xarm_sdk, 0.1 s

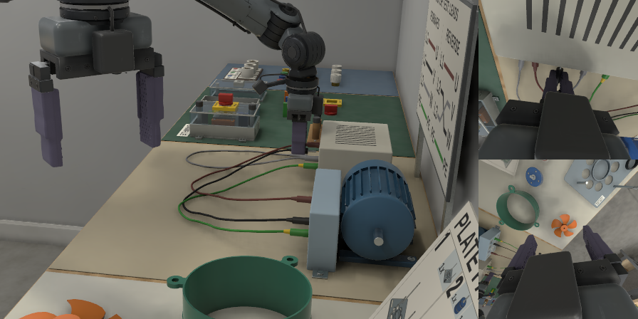R 340 -280 303, 0 0 -100, -42 -91 0, 94. L 231 456 58, 0 0 -100, 34 -94 0, 11. Base. Camera 754 -745 513, -46 82 -35, 87 49 1
right.set_servo_cartesian([340.0, -280.3, 303.4, 179.9, -0.1, -25.1])
right.set_gripper_position(850)
left.set_servo_cartesian([231.0, 456.0, 57.8, 179.8, 0.0, 20.1])
left.set_gripper_position(100)
base.move(0.0, 0.0, 0.0)

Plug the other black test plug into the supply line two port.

right.set_servo_cartesian([340.3, -280.2, 303.3, 179.9, -0.1, -25.1])
left.set_servo_cartesian([237.3, 457.9, 58.9, 179.8, 0.0, 20.1])
left.set_gripper_position(0)
base.move(0.1, 0.0, 0.0)
